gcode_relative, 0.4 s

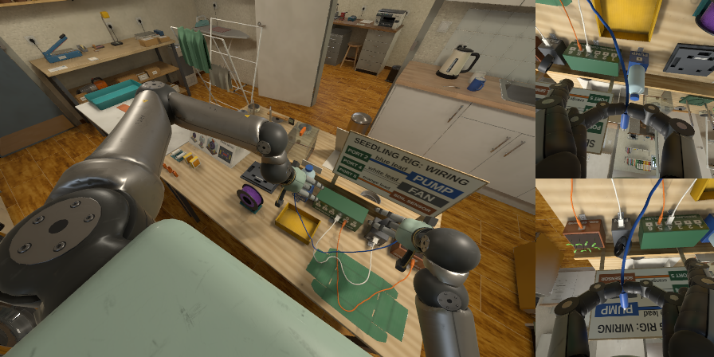R 526 -193 311, 60 -4 -80, 6 100 -1, 1, tips 0 -13 129, 23 87 140, 0 6 132, -23 88 141. L 513 158 320, 57 -11 -82, 7 99 -9, 0, tips 0 12 129, 23 -78 145, 0 -6 131, -23 -78 145. Base. Camera 119 42 837, 53 34 -78, 53 -85 0

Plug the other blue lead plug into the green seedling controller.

T1 G91 G1 X-0.1 Y0.4 Z0.1 A0.0 B0.0 C0.0 S0.0
T2 G91 G1 X0.2 Y0.5 Z-0.2
M100 (base) 45.4 82.3 -3.0
